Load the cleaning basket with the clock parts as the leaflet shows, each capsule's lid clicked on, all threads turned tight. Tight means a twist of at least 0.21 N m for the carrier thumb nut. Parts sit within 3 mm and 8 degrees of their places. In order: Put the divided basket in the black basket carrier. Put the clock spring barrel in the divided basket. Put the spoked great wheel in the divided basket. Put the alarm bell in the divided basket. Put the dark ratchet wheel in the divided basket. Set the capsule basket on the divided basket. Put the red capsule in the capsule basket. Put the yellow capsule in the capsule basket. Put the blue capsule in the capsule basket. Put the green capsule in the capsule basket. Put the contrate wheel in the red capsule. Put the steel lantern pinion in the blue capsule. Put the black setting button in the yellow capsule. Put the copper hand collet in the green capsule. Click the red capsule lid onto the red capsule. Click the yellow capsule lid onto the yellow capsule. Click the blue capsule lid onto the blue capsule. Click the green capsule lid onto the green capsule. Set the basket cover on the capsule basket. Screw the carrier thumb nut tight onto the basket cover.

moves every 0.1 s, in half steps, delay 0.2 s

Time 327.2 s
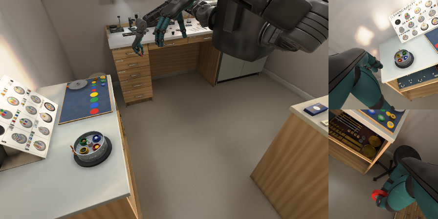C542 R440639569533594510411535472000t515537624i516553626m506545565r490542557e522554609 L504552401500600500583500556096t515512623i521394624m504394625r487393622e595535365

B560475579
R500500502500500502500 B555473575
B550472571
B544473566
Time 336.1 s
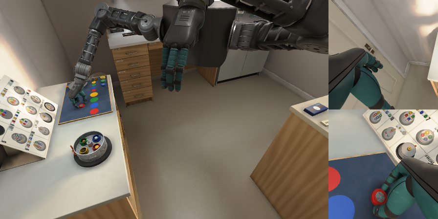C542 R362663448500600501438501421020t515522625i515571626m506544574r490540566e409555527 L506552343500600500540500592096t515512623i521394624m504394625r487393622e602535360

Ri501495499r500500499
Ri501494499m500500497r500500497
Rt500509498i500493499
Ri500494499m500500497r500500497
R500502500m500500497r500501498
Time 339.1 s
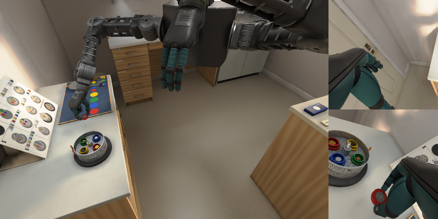C542 R393643399495600502449499414018t515523625i515570626m506544568r490542560e400569507 L506552343500600500540500592096t515512623i521394624m504394625r487393622e602535360

R556482412501492504500e494526409
R554484412501492504500e499526407
R554486412500494502500e505524406
R555498416500496500500
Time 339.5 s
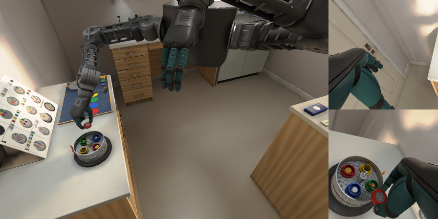C542 R405639380493600502454499411018t515523625i515570626m506544568r490542560e397576489 L506552343500600500540500592096t515512623i521394624m504394625r487393622e602535360

R543522434
R526548456500498502500
R512556481
R505544495
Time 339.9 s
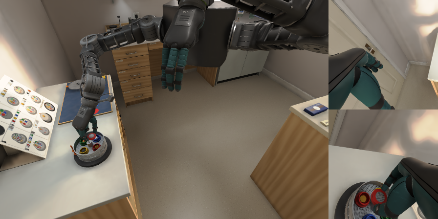C542 R416639363492600502457499410018t515523625i515570626m506544568r490542560e400582471 L506552343500600500540500592096t515512623i521394624m504394625r487393622e602535360

R500524500
hold
R498502500
hold
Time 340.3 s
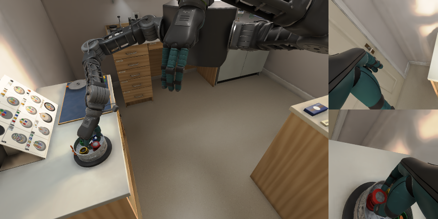C542 R418648361492600503457499410018t515523625i515570626m506544568r490542560e401586467 L506552343500600500540500592096t515512623i521394624m504394625r487393622e602535360

hold
hold
R502502501
R503506503
R500510502
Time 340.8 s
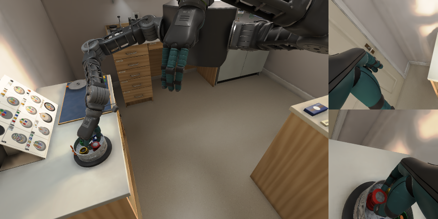C542 R418648361492600503457499410018t515523625i515570626m506544568r490542560e401586467 L506552343500600500540500592096t515512623i521394624m504394625r487393622e602535360

R498508500500500498500
R498506500499500496500
R497504503497500495500
R497504503496500491500
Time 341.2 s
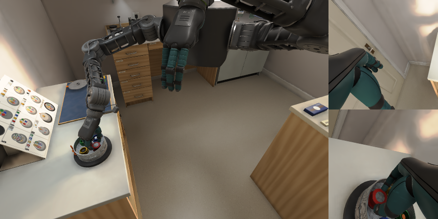C542 R418650361492600503457499410018t515523625i515570626m506544568r490542560e401586468 L506552343500600500540500592096t515512623i521394624m504394625r487393622e602535360

R498502500495500489500
R498502500
hold
hold
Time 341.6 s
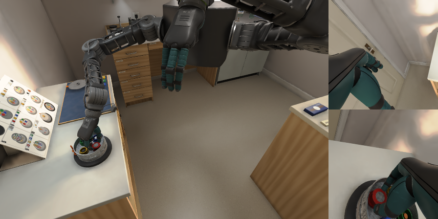C542 R418651361498600500457499410018t515524625i515570626m506544568r490542560e401586470 L506552343500600500540500592096t515512623i521394624m504394625r487393622e602535360

hold
Rt501506499
hold
R500504502
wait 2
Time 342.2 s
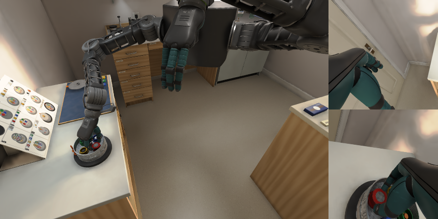C542 R417651361499600500457499410018t515524625i515570626m506544568r490542560e401586470 L506552343500600500540500592096t515512623i521394624m504394625r487393622e602535360

R502504501t500508498i501491498r500500501
R502508501t501516496i502484496
R502512501t502525493i504475492m500500499r500500499
R500514502t504534488i506467487m500500497r500500497
R502516501t504535487i506466486
R502520501m500500497r500501497
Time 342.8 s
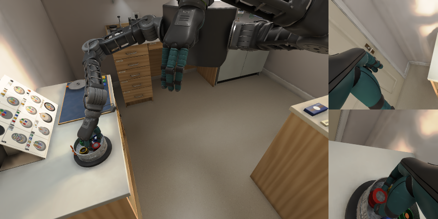C542 R417651361499600499457499410016t515525624i515568625m506544567r490542560e401587470 L506552343500600500540500592096t515512623i521394624m504394625r487393622e602535360

Rm500501498
Rm500501498
hold
hold
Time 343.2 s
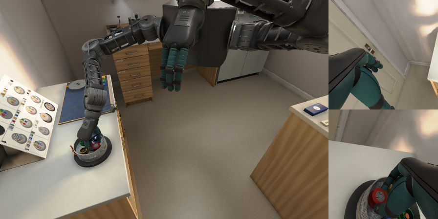C542 R417652361499600499457499410016t514525624i516568625m506544564r490543557e401587470 L506552343500600500540500592096t515512623i521394624m504394625r487393622e602535360

R505508503t502519495i501483495
R505502503t501500500i500499500
R503502503t500498500i500502500
R502498501t500496500i501503500
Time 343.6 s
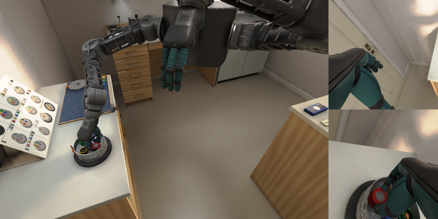C542 R417651361499600499457499410017t514525624i515569625m506545563r490543556e401587470 L506552343500600500540500592096t515512623i521394624m504394625r487393622e602535360

R502482501t500492500i500506500m500499503r500499502
R501460504t500494500i500506500m500499507r500499505
R493442520t501497500m500498507r500499505
R487436540t501500500i499500500m500500506r500499506e484462545
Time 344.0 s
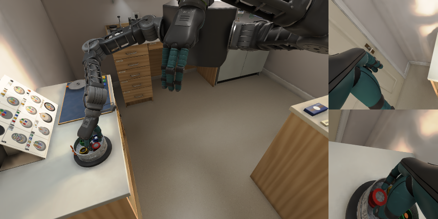C542 R418649362499600500457499410026t514518624i516575625m506544565r490542558e401586470 L506552343500600500540500592096t515512623i521394624m504394625r487393622e602535360

R481456571m500500504r500499505
R474484593500502498500m500501503
R472506604
R473510606502502500500m500500501
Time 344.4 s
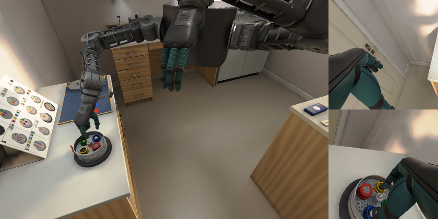C542 R414638373499600499457499410027t515517624i515576625m506543573r490540565e398580480 L506552343500600500540500592096t515512623i521394624m504394625r487393622e602535360

R472510604502502500500
R470510604
R470510604502504500500
R470510604
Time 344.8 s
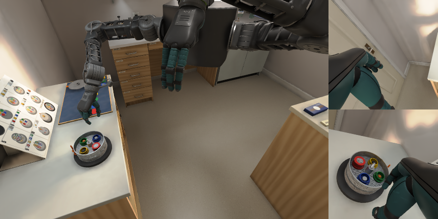C542 R408640395499600500456499410027t515517624i515576625m506543574r490540566e399572501 L506552343500600500540500592096t515512623i521394624m504394625r487393622e602535360

R472510604
R470510604500502500500e545444581
R470512604
R472510604501504498500
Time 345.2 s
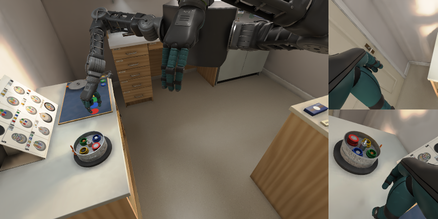C542 R402642417499600500454500411027t515517624i515576625m506543574r490540566e405559521 L506552343500600500540500592096t515512623i521394624m504394625r487393622e602535360

R473512606
R470510604500504500500
R470510604
R470510604502502500500
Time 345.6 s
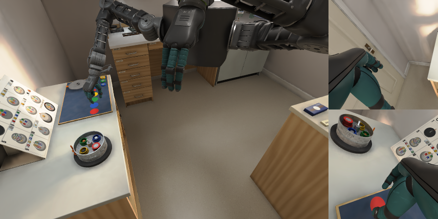C542 R396644439500600501452501412027t515517624i515576625m506543574r490540566e416547535 L506552343500600500540500592096t515512623i521394624m504394625r487393622e602535360

R470510604502502500500
R470510604502504500500
R470510604
R470510604
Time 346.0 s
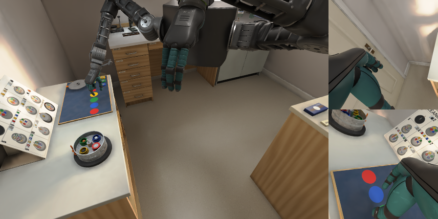C542 R390646462500600501450501413027t515517624i515576625m506543574r490540566e426535541 L506552343500600500540500592096t515512623i521394624m504394625r487393622e602535360

R470510604500502500500
R472510604500504500500
R472510604502504500500
R470510604
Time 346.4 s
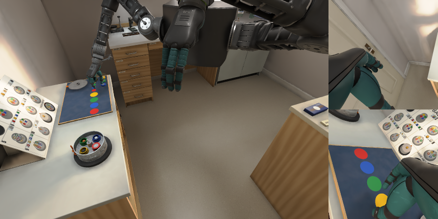C542 R383648484500600501449501414027t515517624i515576625m506543574r490540566e430526539 L506552343500600500540500592096t515512623i521394624m504394625r487393622e602535360

R470512604502502500500
R472512604
R472510604500502500500
R470510602500502500500
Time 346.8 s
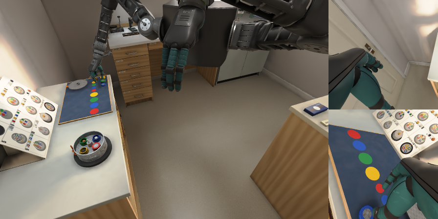C542 R377651506501600502447502415027t515517624i515576625m506543574r490540566e429523536 L506552343500600500540500592096t515512623i521394624m504394625r487393622e602535360

R473512598502502500500
R477514588502502500500
R482520566
R488524542
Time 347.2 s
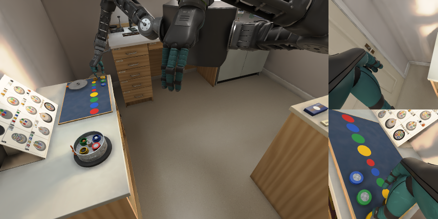C542 R371653527501600502446502416027t515517624i515576625m506543574r490540566e426527536 L506552343500600500540500592096t515512623i521394624m504394625r487393622e602535360

R495518520
hold
hold
hold
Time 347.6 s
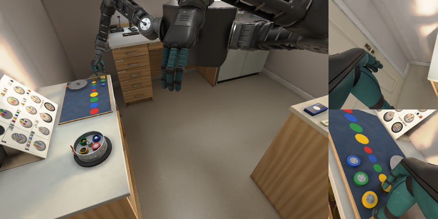C542 R369657535501600502446502416027t515517624i515576625m506543574r490540566e423533536 L506552343500600500540500592096t515512623i521394624m504394625r487393622e602535360

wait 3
R500498498
hold
R500500500
hold
R502504500
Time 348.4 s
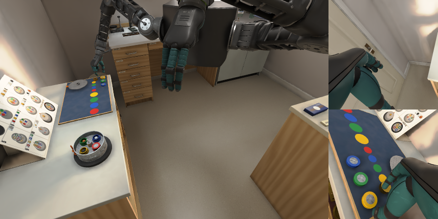C542 R369656535501600502446503416027t515517624i515576625m506543574r490540566e423533536 L506552343500600500540500592096t515512623i521394624m504394625r487393622e602535360

R509516496
R515532492
R511536495
R506530499
R502518500
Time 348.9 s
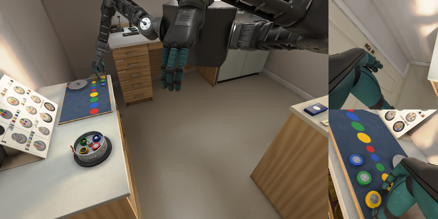C542 R370660534501600502446503416027t515517624i515576625m506543574r490540566e423535537 L506552343500600500540500592096t515512623i521394624m504394625r487393622e602535360

hold
Ri500501500
hold
Rt500505500i500496500
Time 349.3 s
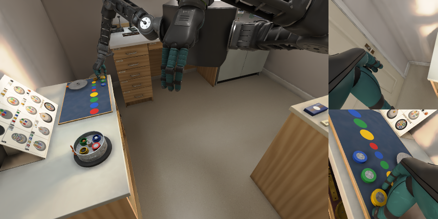C542 R371663534501600502446502416027t515517624i515575625m506543574r490540566e422538538 L506552343500600500540500592096t515512623i521394624m504394625r487393622e602535360

R502504501500502500500
Rt500505500
R502504501500500500500t500505500i500495500
Rt500505500
Rt500506500i500495500
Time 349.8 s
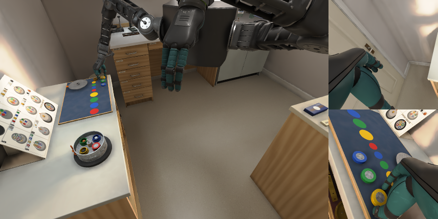C542 R371663534500600501445501417024t515520625i515574625m506543574r490540566e422538538 L506552343500600500540500592096t515512623i521394624m504394625r487393622e602535360

Rt500506500i500494500
Rt500507500
Rt500508499i501493499
Rt500510499i501492499
Rt500508498i501493499
Rt500509498m500500497r500500498
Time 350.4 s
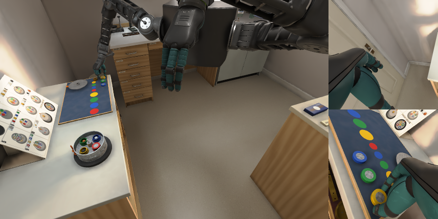C542 R371663534500600501445501416019t515522625i515570626m507543574r490540566e422538538 L506552343500600500540500592096t515512623i521394624m504394625r487393622e602535360

Rr500500497
Rm500500497
R502502500m500500497r500500497
R502498500
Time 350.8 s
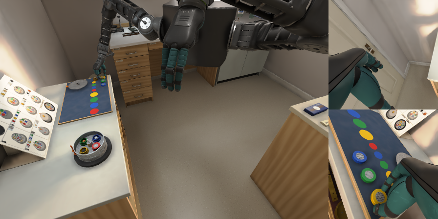C542 R371663534500600501445501416018t515523625i515569626m507543571r490540563e422538538 L506552343500600500540500592096t515512623i521394624m504394625r487393622e602535360

R502494500
R500488500
R498482500
R500480498
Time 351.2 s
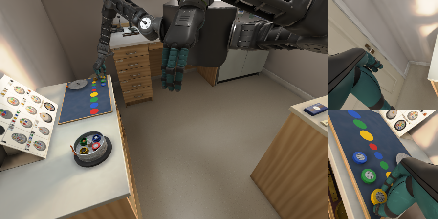C542 R371662534500600501445501416018t515524625i515570626m507543569r490540561e423537538 L506552343500600500540500592096t515512623i521394624m504394625r487393622e602535360

R500486500
Ri501493498m500501499r500501499
hold
hold
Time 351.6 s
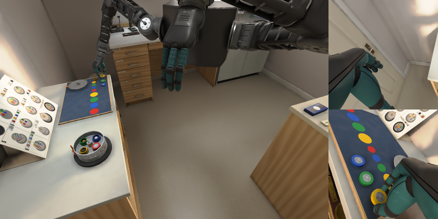C542 R371659534500600501445501416018t515524625i515570626m507543569r490540561e424535538 L506552343500600500540500592096t515512623i521394624m504394625r487393622e602535360

R502480491
R503464479
R508464451500506500500
R515474420500514500500
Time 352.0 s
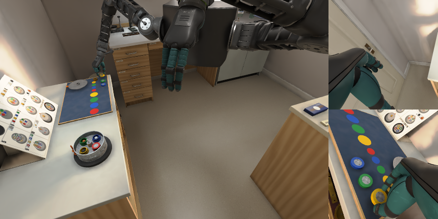C542 R371656533500600501445501416018t515524625i515570625m507544568r490541560e424533538 L506552343500600500540500592096t515512623i521394624m504394625r487393622e602535360

R519482402500520500500
R519488396500522500500
R517490397500522502500
R518492401500522502500
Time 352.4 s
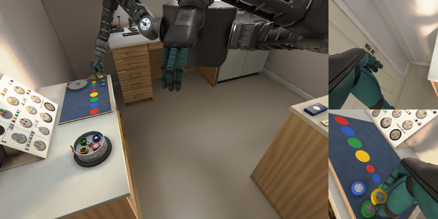C542 R374651516500600502436501423018t515524625i515570625m507544568r490541560e430525537 L506552343500600500540500592096t515512623i521394624m504394625r487393622e602535360

R520492406500520500500e555568573
R521494410501520498500e543584564
R518492407502522500500e522590546
R518492401500524500500e499592527
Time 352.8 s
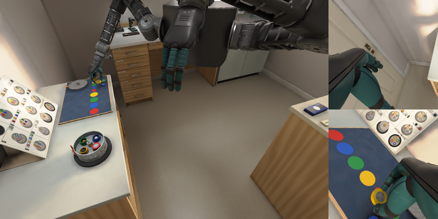C542 R378650495500600502425501433018t515524625i515570625m507544568r490541560e440532549 L506552343500600500540500592096t515512623i521394624m504394625r487393622e602535360

R519492394500526502500t502508499e473590507
R518492392502528501500e450582488
R516488393502528501500e430570466
R517488395502528500500
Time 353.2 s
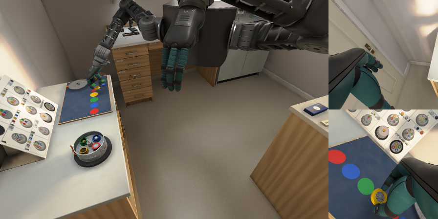C542 R383648474500600503414501448018t516524625i515570625m507544568r490541560e440551556 L506552343500600500540500592096t515512623i521394624m504394625r487393622e602535360

R518490392502528501500
R520492392502528501500
R520490392502528501500
R518490392502528500500
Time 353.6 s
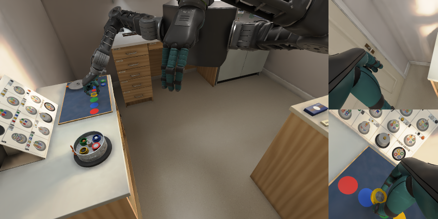C542 R386645451499600505406501467018t516524625i515570625m507544568r490541560e423563545 L506552343500600500540500592096t515512623i521394624m504394625r487393622e602535360

R518490392502528500500
R518490392502528501500
R518490392502528501500t500507498
R520490392502528501500
